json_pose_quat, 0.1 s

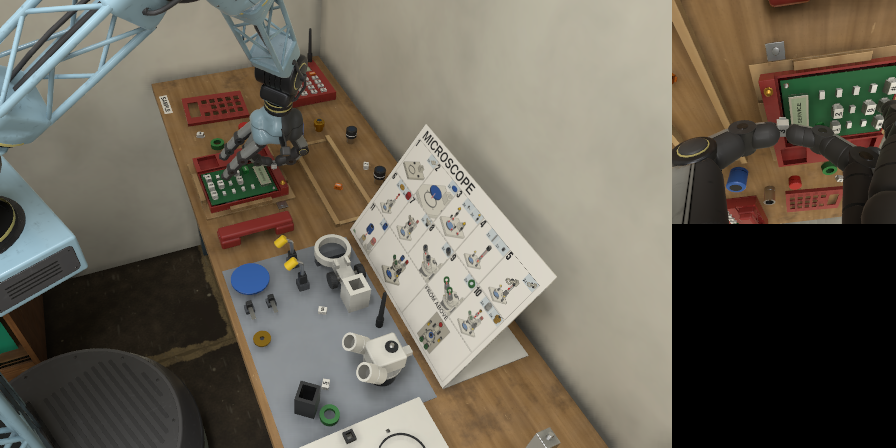R 660 -19 78, 2 17 -99, -84 53 7, 6, tips 0 -17 158, 30 111 168, 0 12 160, -30 110 168. Base. Camera 21 -802 933, 51 46 -72, 70 -71 5
{"arm": {"position": [0.660, -0.019, 0.078], "rotation": [0.050, -0.479, 0.874, 0.067], "gripper": 0.006, "thumb": [0.000, -0.017, 0.158], "index": [0.030, 0.111, 0.168], "middle": [0.000, 0.012, 0.160], "ring": [-0.030, 0.110, 0.168]}, "base": [0.000, 0.000, 0.000]}

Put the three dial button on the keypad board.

{"arm": {"position": [0.609, -0.006, 0.075], "rotation": [0.043, -0.527, 0.846, 0.068], "gripper": 0.000, "thumb": [0.000, -0.015, 0.157], "index": [0.030, 0.111, 0.167], "middle": [0.000, 0.010, 0.159], "ring": [-0.030, 0.111, 0.168]}}
